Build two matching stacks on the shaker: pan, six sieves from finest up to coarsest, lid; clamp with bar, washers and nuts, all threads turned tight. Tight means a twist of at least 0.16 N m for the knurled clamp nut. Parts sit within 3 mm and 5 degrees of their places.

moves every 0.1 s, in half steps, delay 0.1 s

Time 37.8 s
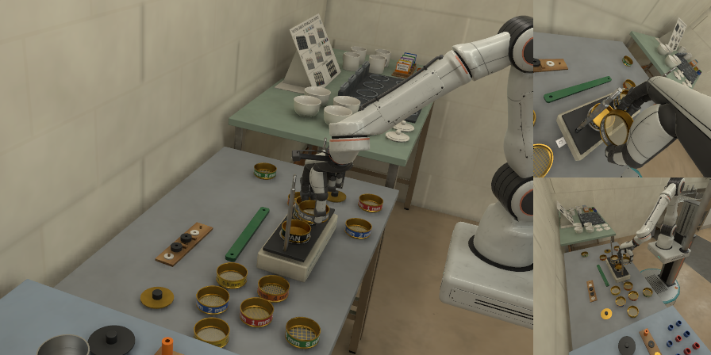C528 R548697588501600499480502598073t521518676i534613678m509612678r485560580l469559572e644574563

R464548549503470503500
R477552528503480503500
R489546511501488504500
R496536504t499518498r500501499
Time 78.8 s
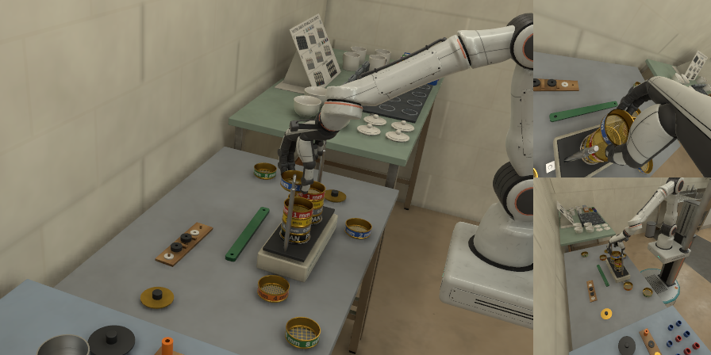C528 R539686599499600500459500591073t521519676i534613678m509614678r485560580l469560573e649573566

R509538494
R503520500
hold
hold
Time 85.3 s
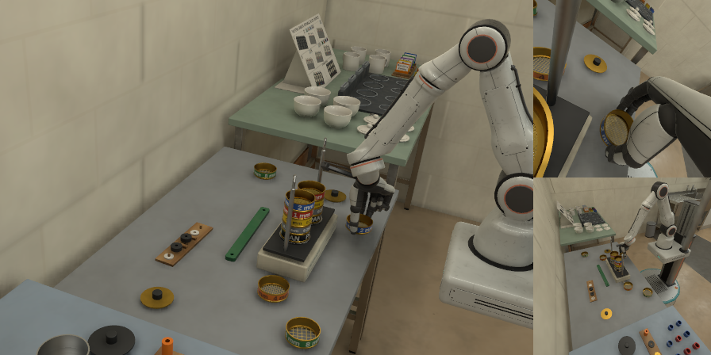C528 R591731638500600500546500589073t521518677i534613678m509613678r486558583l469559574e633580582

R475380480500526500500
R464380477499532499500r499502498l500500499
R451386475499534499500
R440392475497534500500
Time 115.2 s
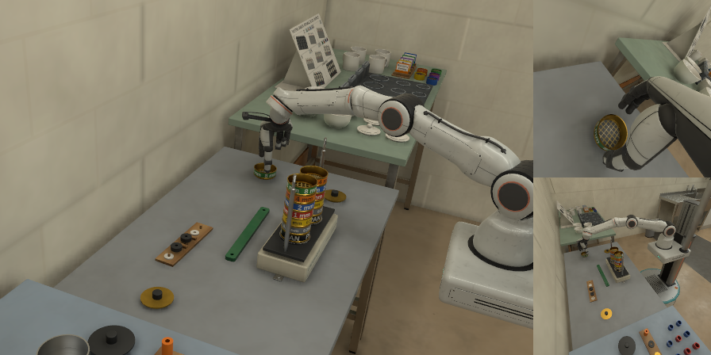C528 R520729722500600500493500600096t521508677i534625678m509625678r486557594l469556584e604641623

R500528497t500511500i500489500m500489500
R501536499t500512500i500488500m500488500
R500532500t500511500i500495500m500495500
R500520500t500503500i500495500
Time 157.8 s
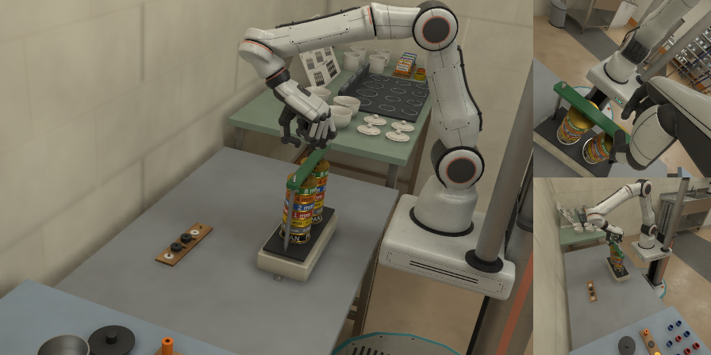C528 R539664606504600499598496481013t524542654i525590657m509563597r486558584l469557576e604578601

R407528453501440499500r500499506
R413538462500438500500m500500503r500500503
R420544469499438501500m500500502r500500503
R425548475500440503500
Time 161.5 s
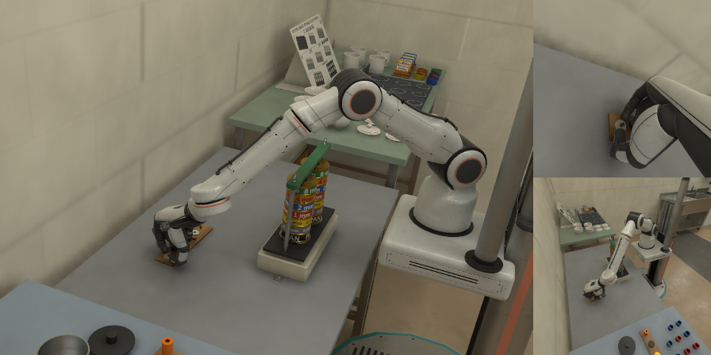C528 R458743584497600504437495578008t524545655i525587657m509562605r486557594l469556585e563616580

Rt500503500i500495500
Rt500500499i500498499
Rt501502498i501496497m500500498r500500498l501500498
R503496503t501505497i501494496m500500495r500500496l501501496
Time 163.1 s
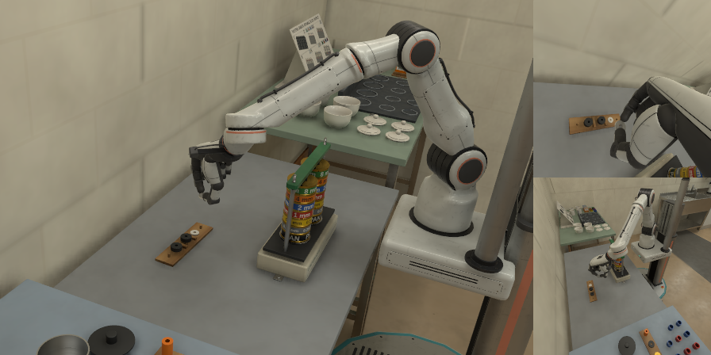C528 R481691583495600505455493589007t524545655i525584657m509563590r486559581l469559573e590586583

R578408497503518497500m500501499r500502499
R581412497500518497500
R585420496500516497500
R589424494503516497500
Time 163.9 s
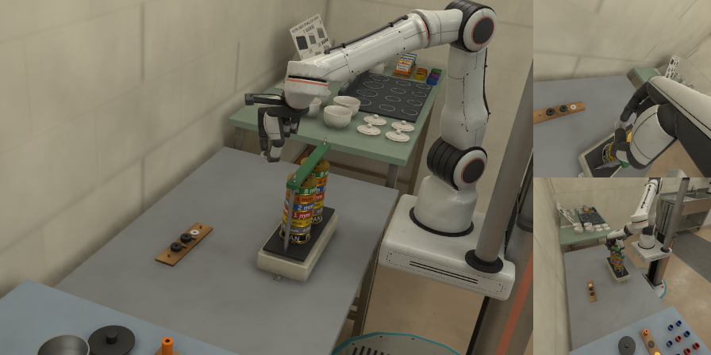C528 R521658580496600508479491597007t524545655i525584657m509564589r486561580l469560572e624572591

R579526496501510496500
R557540498500508497500
R531544500
R513534502500502497500
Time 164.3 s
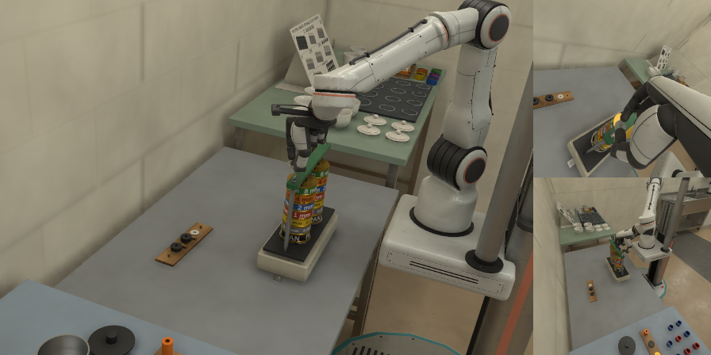C528 R534666580497600509484491598007t524545655i525584657m509564589r486561580l469560572e630571593

R503518503500502497500t501506497i501494497
Rt501505498i501495498
Rt501503498i501497498m500499501r500500501l500499501
Rt500503498m500499503r500499502l501499502
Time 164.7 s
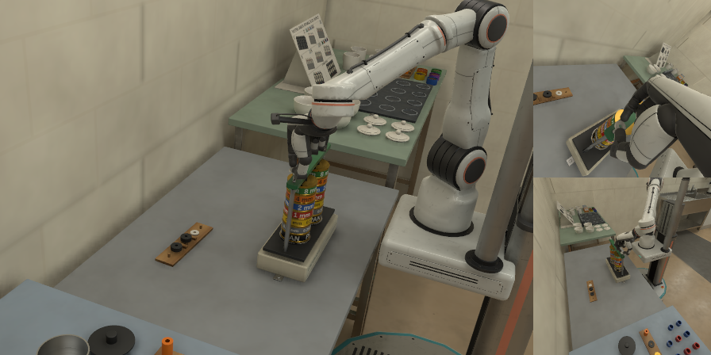C528 R534668580498600509485491598007t524545655i525584657m509564589r486561580l469560572e628572593

R501500501m500499504r500499503l501499503
R506506503t500503499m500499504r500499503
R507512504
R506514503
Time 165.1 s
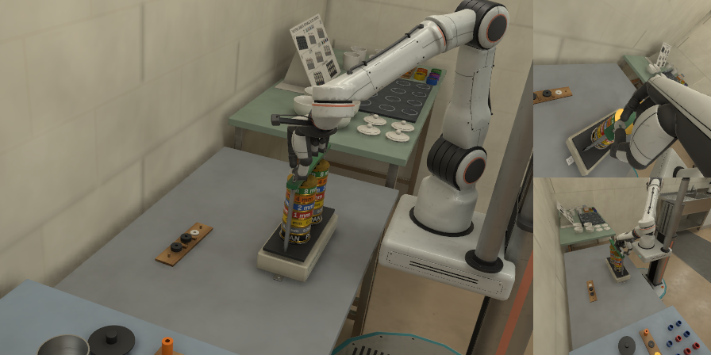C528 R535669580498600509485491598007t524545655i526584657m509563593r486560583l469558575e628572593

R503512503
R501506501m500500501l501499501
hold
hold
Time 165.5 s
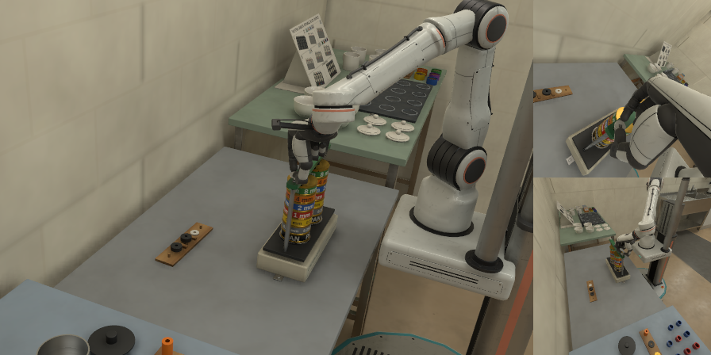C528 R535672580498600509485491598007t524545655i526584657m509562595r486560584l470557576e628572592

R501492501
R501486501
hold
hold
hold
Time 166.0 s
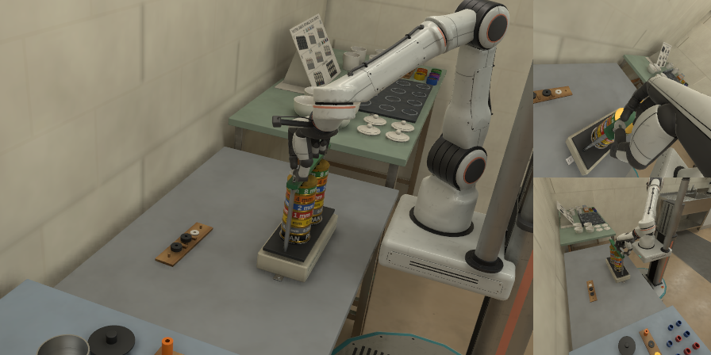C528 R535670580498600509485491598007t524545655i526584657m509562595r486560584l470557576e628572593

hold
hold
R501498504
hold
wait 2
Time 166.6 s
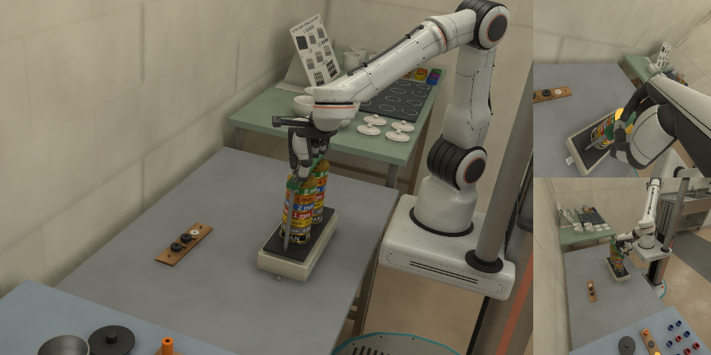C528 R535670580498600509485491598007t524545655i526584657m509562595r486560584l470557576e629572593

R501500501
R501502501
R501506501
R501510501
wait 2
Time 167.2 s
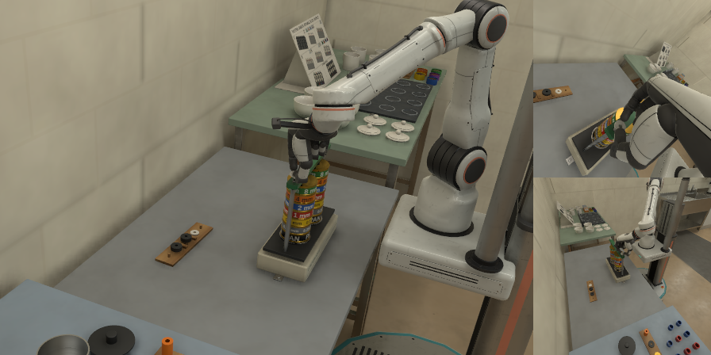C528 R535671580499600509485491598007t524545655i526584657m509562595r486560584l470557576e628572592

hold
hold
R503506503
R503512503
R501518504
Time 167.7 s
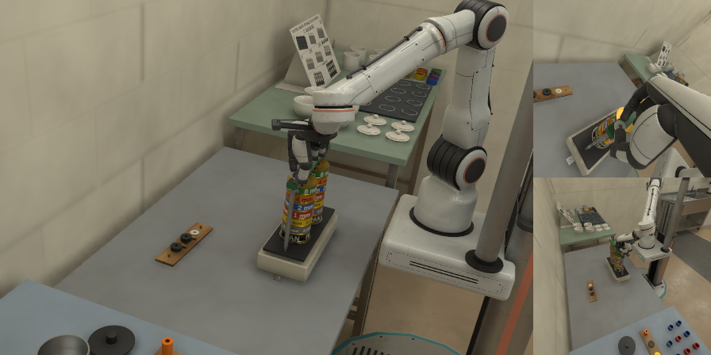C528 R535672580498600509485491598007t524545655i526584657m509562595r486560584l470557576e628572592

R500518503
R501512501
hold
hold
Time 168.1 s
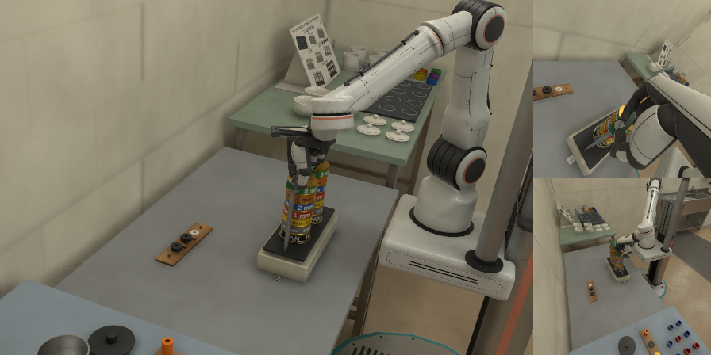C528 R535676580498600509485491598007t524545655i526584657m509562595r486560584l470557576e627572592

Ri500498499
R501496501t500501500i500499500
Rt500499500i500501500
R501494501t500498500i500502500
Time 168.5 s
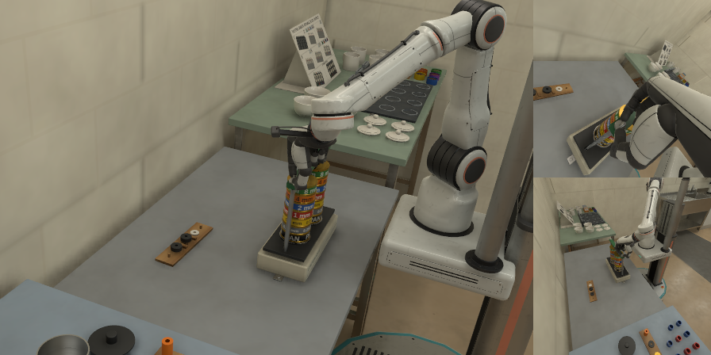C528 R535676580498600509485491598007t524545655i526584657m509562595r486560584l470557576e627572592

R503492503t500497500i500503500
R501484504t500497500i499506500m500499504r500499503l500499502
R499462504t500499500m500499507l500498506
R493442507500498500500i499503500m500500508
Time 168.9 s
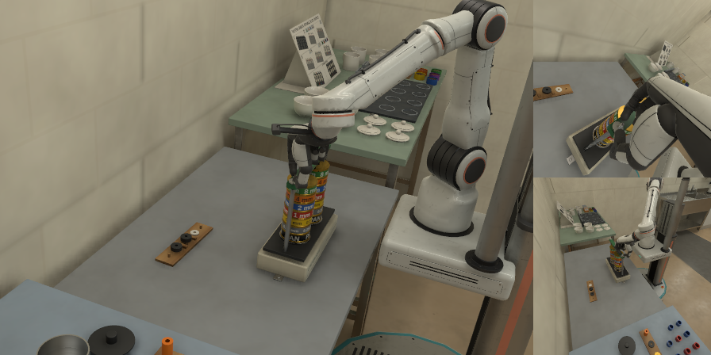C528 R535673580498600509485491598012t524542655i525589657m509562597r486559585l469557577e628572593

R463436522500494500500m500500506r500500503l501499505
R429448541500492500500
R406482555499490499500m500500502r500500503l501500502
R403520558499488499500r500500503
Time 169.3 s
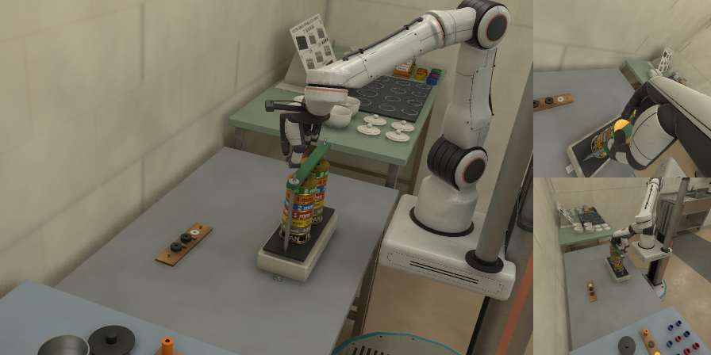C528 R527661585498600509481491598012t524542655i525591657m509561604r486559589l470555583e628572593

R409552555499486501500l500500501
R416570551500486503500r500499502
R424584545500486503500r500499502
R433592540499484504500
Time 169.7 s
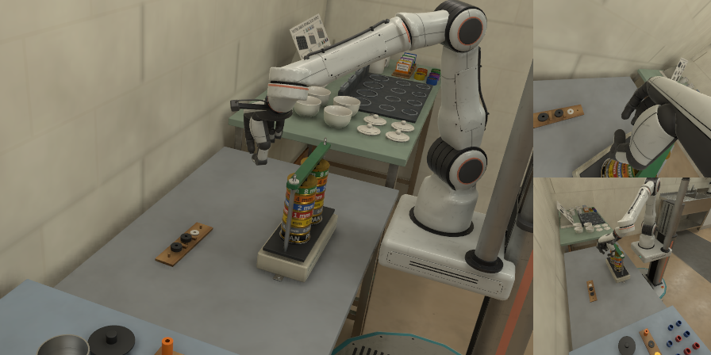C528 R504673597500600507470493595012t524542655i524591657m509561605r486558592l470555584e610576591

R437598539499484504500
R440600536499484504500
R441600534499484504500
R444602534499486504500
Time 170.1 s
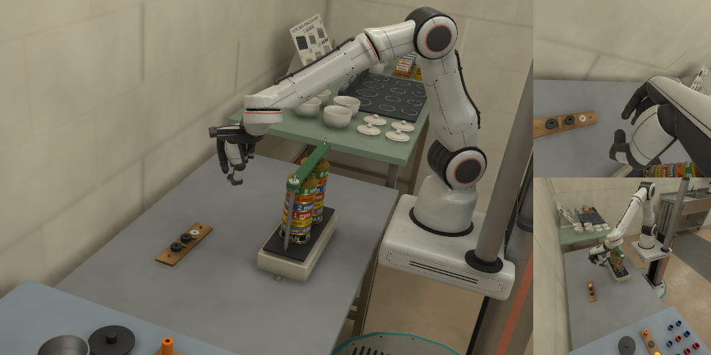C528 R491692604499600506460494592012t524542655i524591657m509561605r486558593l470555584e599580591

R446606533499486504500
R449606530499486504500
R456606529500488503500
R461602526500488503500
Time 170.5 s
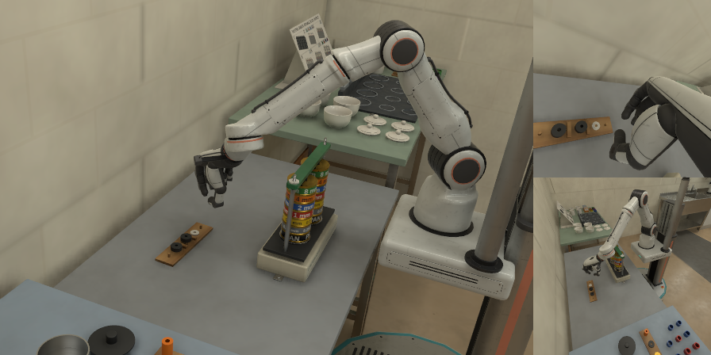C528 R477717612499600505450495586012t524542655i524591657m509561605r486558593l470555584e579593593

R473588518499492504500
R484572510499494504500
R493556504
R499542501500498503500
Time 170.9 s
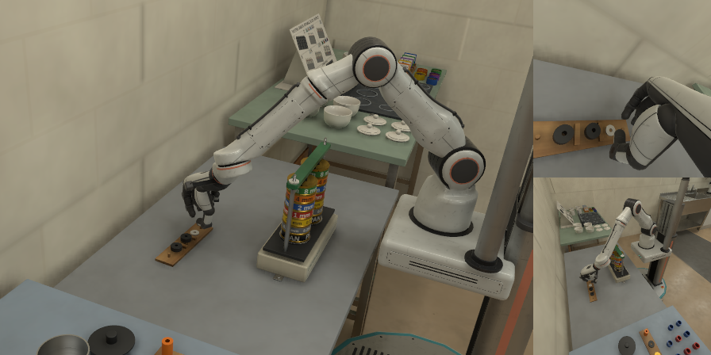C528 R471734616498600504445496584012t524543655i524591657m509561605r486558593l470555584e572601594

R503522500
hold
hold
hold
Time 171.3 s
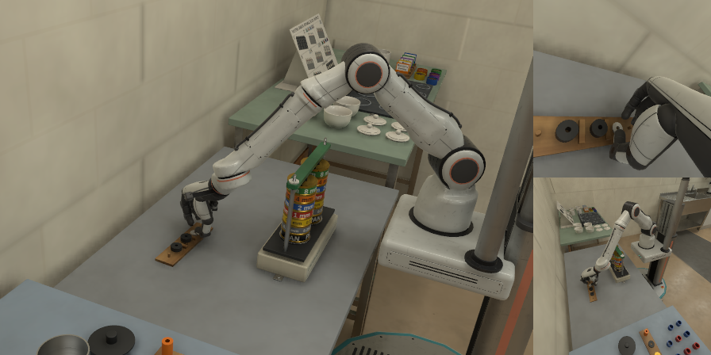C528 R471739616497600504445495583012t524542655i524591657m509561605r486558593l470555584e569604594

hold
hold
hold
R503498500
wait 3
R503508500
R503516500
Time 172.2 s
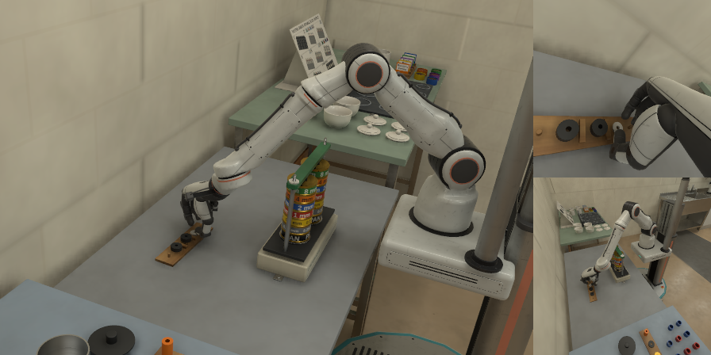C528 R471740616497600504445495583012t524542655i524591657m509561605r486558593l470555584e569604594

R503516500
R501508501
hold
hold
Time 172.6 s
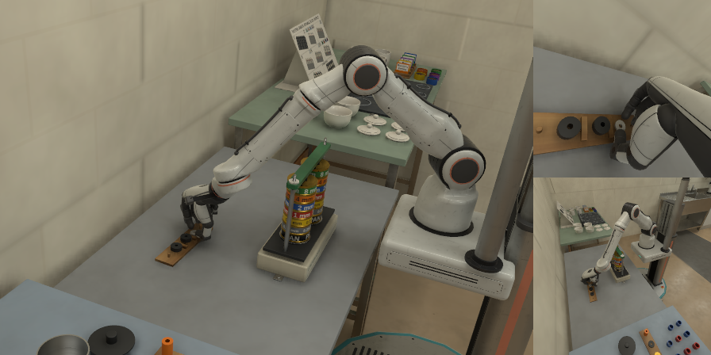C528 R471742616497600504445495583012t523543654i524591657m509561605r486558593l470555584e568605594

R503502500
Rt502499501
Rt501502501i500497500
Rt501504501i501495500
R500498500t501504500i501495500
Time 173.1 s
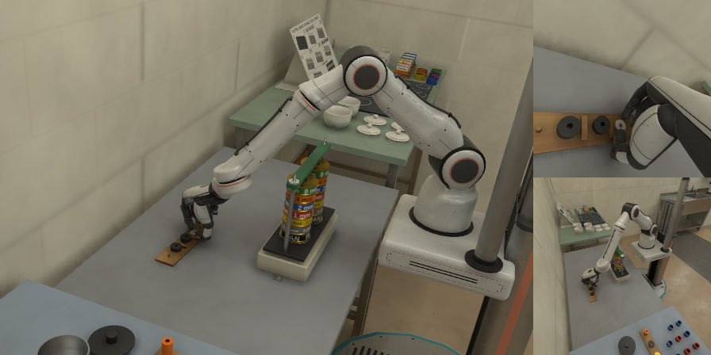C528 R471743616497600504444495583011t523544654i524590657m509561605r486558593l470555584e568606594

Rt501504500i501495500
R501498501i500495500
Rt501499499i500499499
Rt501501498i500497498m500500498r500500499l501501499
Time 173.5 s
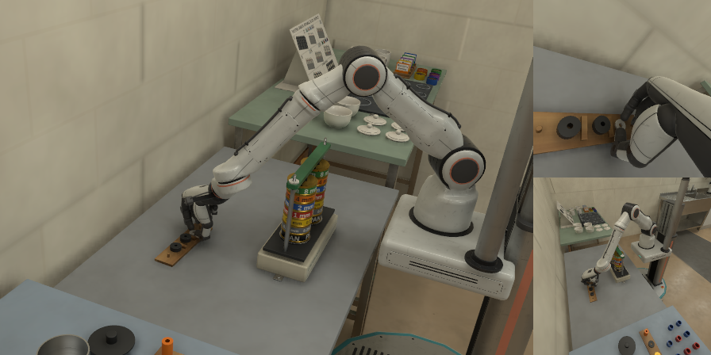C528 R471742615497600504444495583005t524546656i525585658m509561605r486558593l470555584e568606594

Rt501503498m500500496r500500496l501501496
Ri500496499m500500495
R503494500t500503499i500497499m500500495r499500496l501500496
R506470500500502500500m500500495r499500496l500501497
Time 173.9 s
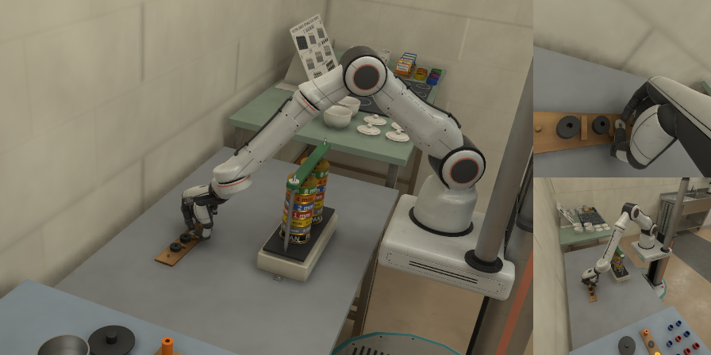C528 R471743615497600504445495583006t524546654i525585656m509562601r486558590l470556581e568606594

R511440503500506500500r500501496l500501497
R527412510501510501500m500501497r500501497l500501497
R545396515500516500500r500502498
R559392518500520500500t500504499m500501498r499501498l500501498
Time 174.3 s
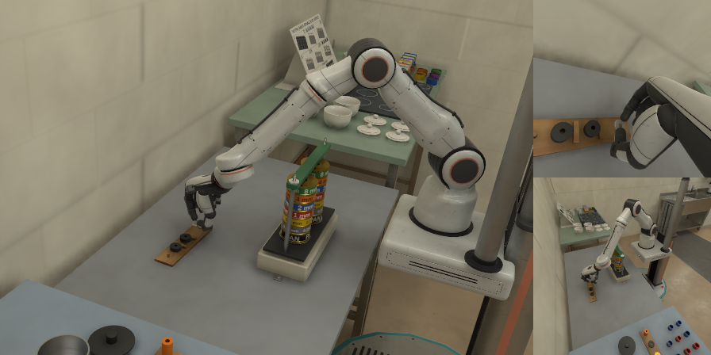C528 R474732616497600505448494585006t524546654i525585657m509562596r486558586l470557578e573599594

R566398522501522499500i501496498m500501497r500501497l500501498
R573400524501524499500t500505498i501495498m500501496r500501497l500501497
R576400524500524497500t500506498m500501496r500501497
R577402525501526496500i501494497r499501497l500501498
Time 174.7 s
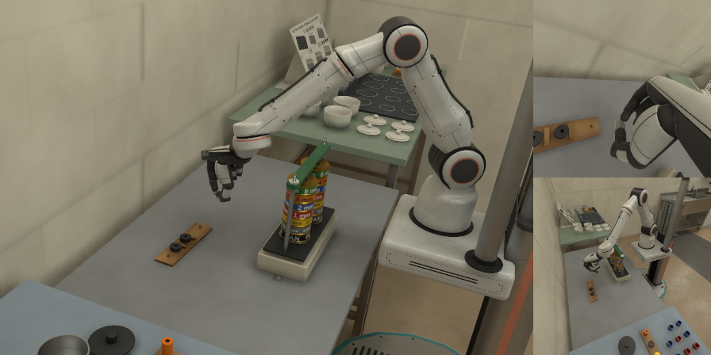C528 R487709621496600506462493592007t524546655i525585657m509563593r486559583l469558575e590585595

R577406525501528496500m500500498r499501498
R580406525501528496500t501507497i501493497
R582408524503528497500r500501499l501500499
R583410525501528499500
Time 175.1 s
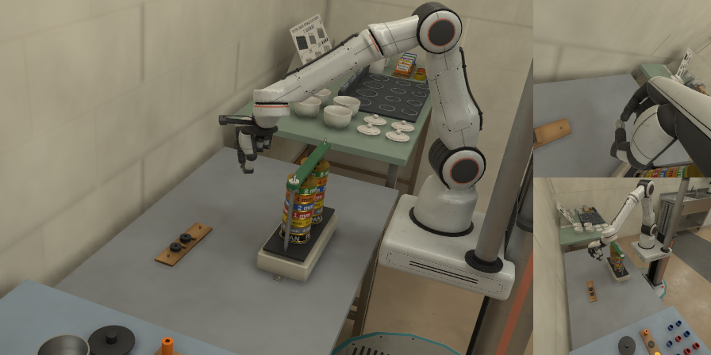C528 R504688626498600507481493598007t524546655i525585657m509564590r485560580l468559573e607576597

R587412527500528497500
R593418530501528496500
R594424531501526496500
R600434531501524496500
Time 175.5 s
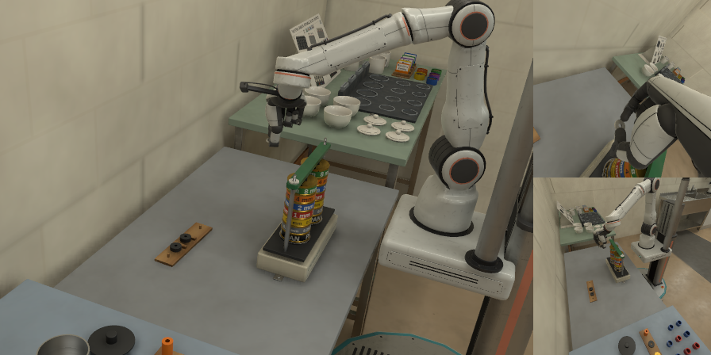C528 R523670631499600508501492600007t524546655i525584657m509564589r486561580l469559572e625572598

R604448533501524496500
R608472534501522496500
R604498533501520496500
R583524525501516496500
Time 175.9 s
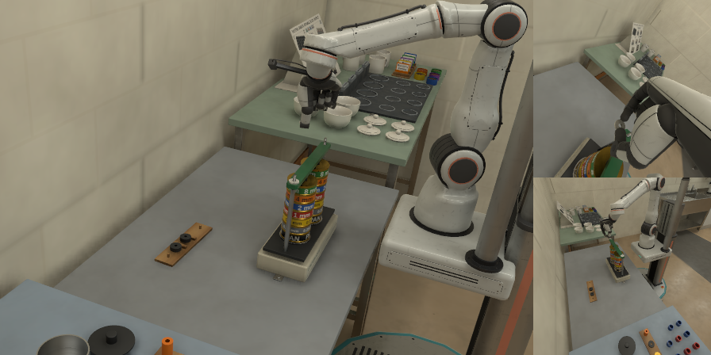C528 R545659638500600508518492598007t524546655i525584657m509564589r486561579l469559572e644571598

R559542518501512496500
R534546512501508496500
R514536506
R503520503501502499500t500506497i501494497
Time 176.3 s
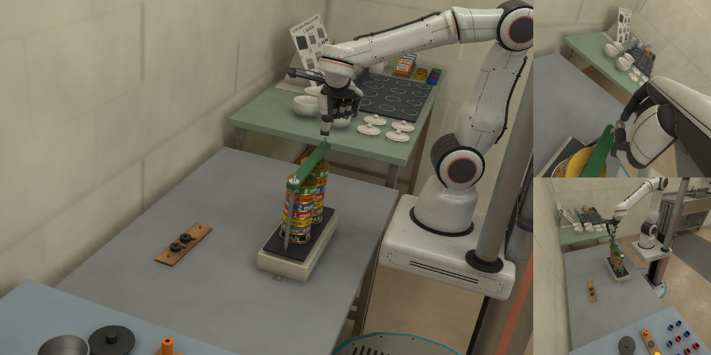C528 R558666642502600508526492596007t524546655i525584657m509564589r486561579l469559572e651572598

Rt500504498i501496498l500500501
Rt500503499m500500502r500499502l501499502
Rm500499504r500499503l501499503
Rr500499503l501499503
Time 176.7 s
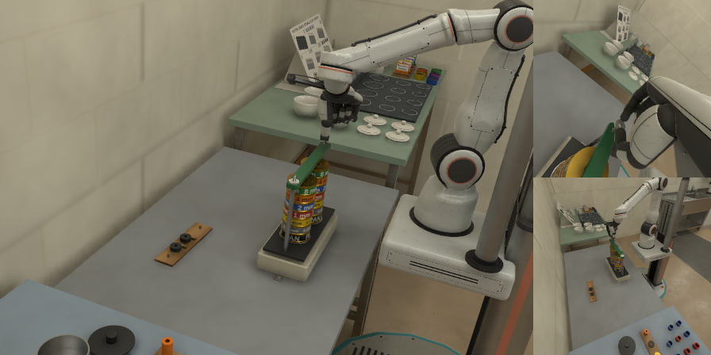C528 R559669643503600509527491596007t524546655i525585657m509564590r486561580l469559573e650572598

Rm500499503r500500502
hold
R500500500
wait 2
R501500501
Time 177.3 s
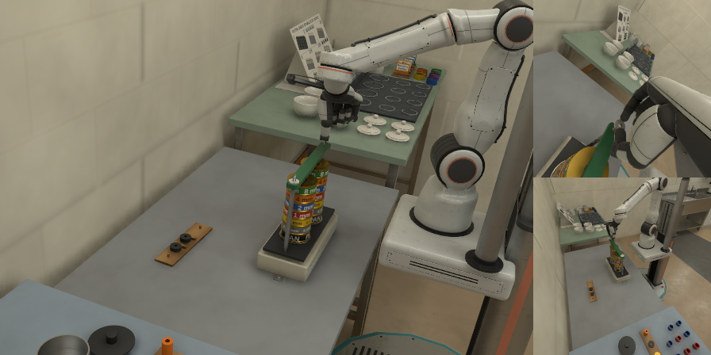C528 R559669643503600509527491596006t524546655i526584657m509562594r486560583l469558576e649572598

hold
R501502501
R504506501
R506510503
R503512503
R501510501
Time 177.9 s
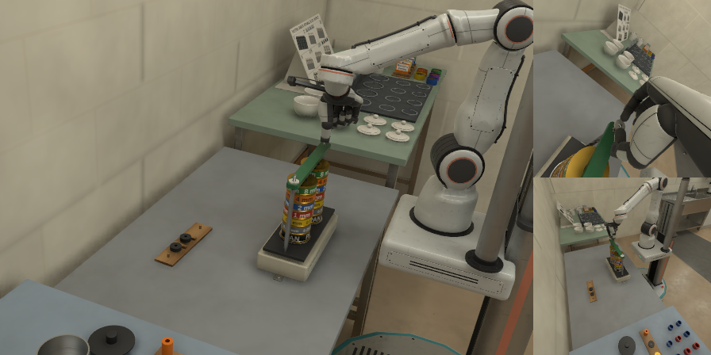C528 R559671643503600509527491596006t524546655i526584657m509562594r486560583l469558576e649572598

hold
hold
hold
R500504500
R500512500
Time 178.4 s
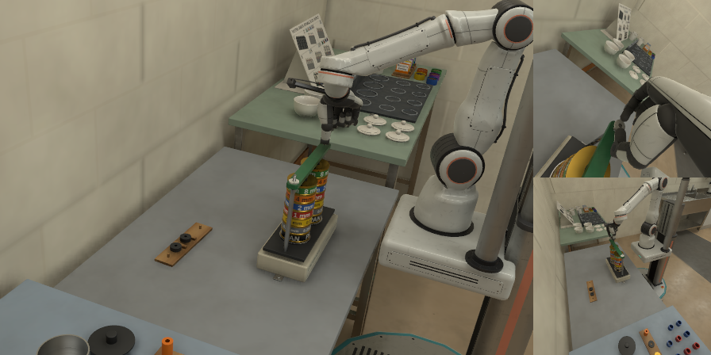C528 R559672643503600509527491596006t524546655i526584657m509562594r486560583l469558576e649572598

R500518500
R500518500
R501510501
R501502501
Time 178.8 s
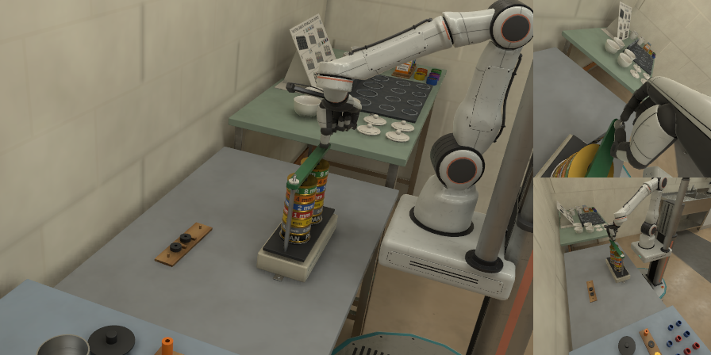C528 R559675643503600509527491596006t524546655i526584657m509562594r486560583l469558576e647571598

hold
R500500500
Ri500498499m500500501r500499501l501500501
R500498500t500501500i500499500m500500501r500500501l500500501
R501496501t500499500i500501500m500500499r500500499l500500499
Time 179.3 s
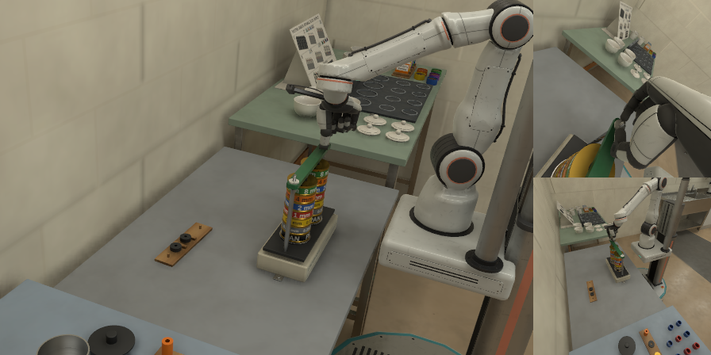C528 R559676643503600509527491596006t524546655i525584657m509562595r486559584l469558576e647571598

R501496501t500498500m500500499r500501499l500500499
R501496501t500497500i500503500r500500499
R500492500t500494500i499507500m500499505r500499503l500500502
R500484500t500492500i499510500m500499508r500498506
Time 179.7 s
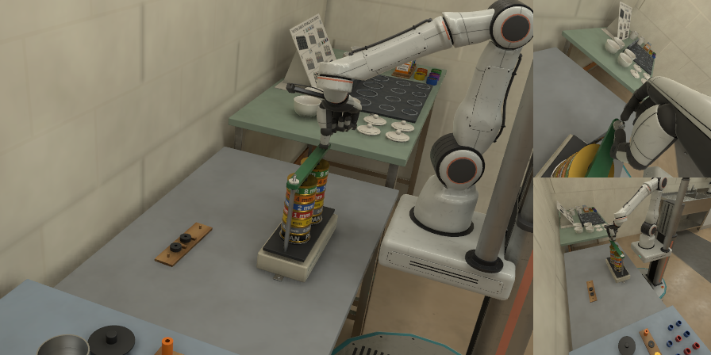C528 R559674643503600509527491596011t524543655i525588657m509562595r486559584l469558576e647571598

R499466501t500494500m499500508r500498507l502497505
R493446498500498500500m499500506r500499507l501497505
R468432487500490500500r500500503l501499505
R435436474499484499500m500500503r500500503l500500503
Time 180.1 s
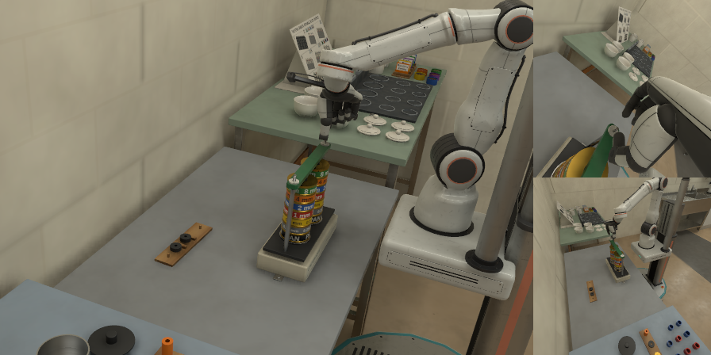C528 R556664642502600509524491597020t524537655i524596657m509561604r486557592l470555582e650572598

R410464465499478499500l501500502
R397496460500476500500l501500502
R395522457499472501500
R399540459497470503500l500500501
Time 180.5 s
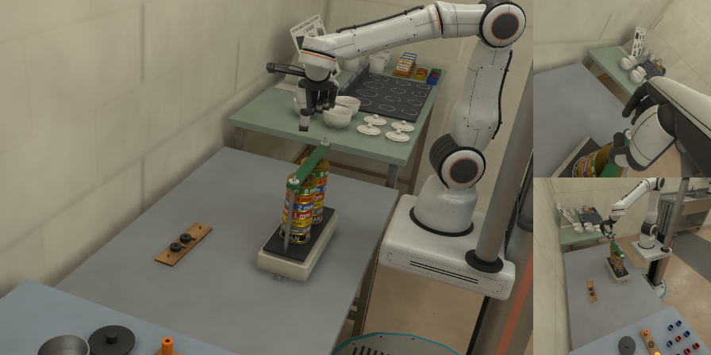C528 R538660634502600509510491599021t524537655i524596657m509562605r486557594l470555584e640571598

R403554460497470503500
R409562463497468503500
R411568463497466503500
R414574466497466503500
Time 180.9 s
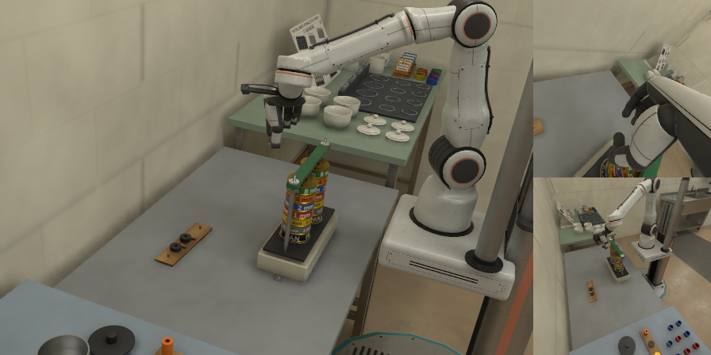C528 R515674625501600508484492598021t524537655i524596657m509562605r486557594l470555585e620573597

R417578466496466504500
R420578466496466504500
R421580465499466504500
R423582466499466504500
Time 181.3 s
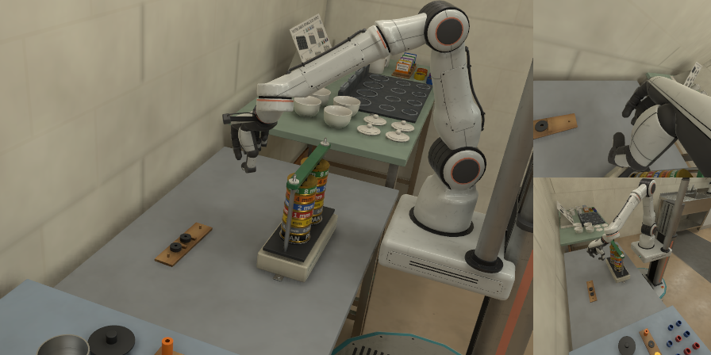C528 R498688618500600507463494593021t524537655i524596657m509562605r486557594l470555585e608576596

R424582468497468503500
R427582471496470504500
R428584469496470504500
R431586472499472504500
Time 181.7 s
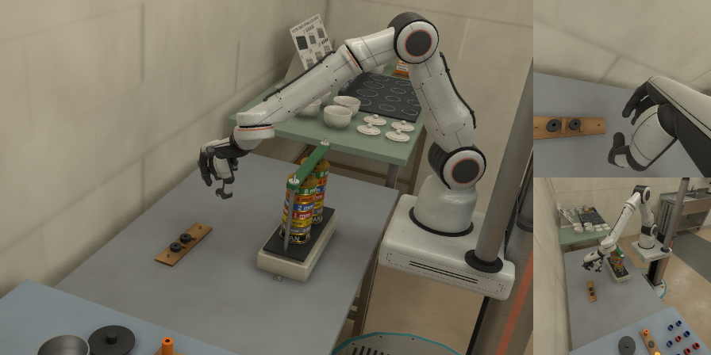C528 R479709610498600505440495580021t524537655i524596657m509562605r486557594l470555585e589586593

R438586474499476504500
R448586478497478503500
R463578485497482503500
R479568490499488504500
